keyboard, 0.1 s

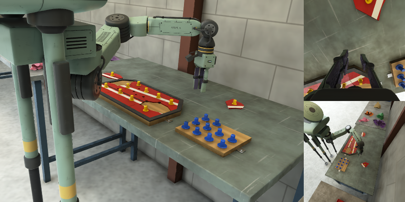R 233 365 1106, -1 100 -1, 31 0 -95, 34. Base. Camera 446, 2 37 93, 100 -6 0

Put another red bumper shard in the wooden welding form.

> d24 w1 e1
